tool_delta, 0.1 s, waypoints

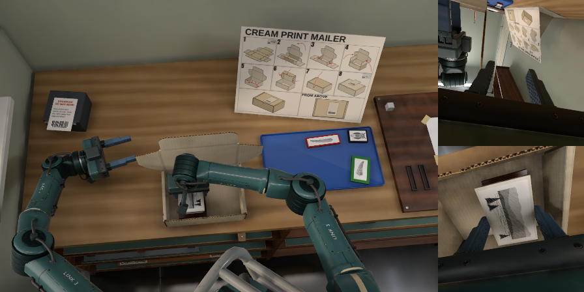R -84 1226 367, -1 100 0, -100 -1 -9, 74. L -256 1141 472, 95 4 32, -32 0 95, 54. Base. Camera 1298, 0 92 39, 100 0 0

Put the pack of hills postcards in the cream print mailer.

R500500538500499500491 L499499500500501500500 B500500500
